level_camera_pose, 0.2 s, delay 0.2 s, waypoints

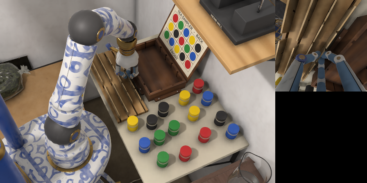R -31 1155 894, 0 100 0, 90 0 43, 0, tips 0 -9 146, 5 4 146, -6 4 146. Base. Camera 2054, 1 82 57, 100 -1 0
R492789474500600500590500543000t500500500i500500500m500500500 B500500500

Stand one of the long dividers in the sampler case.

R493781474500600500590500543024t500523485i475484478m526483478
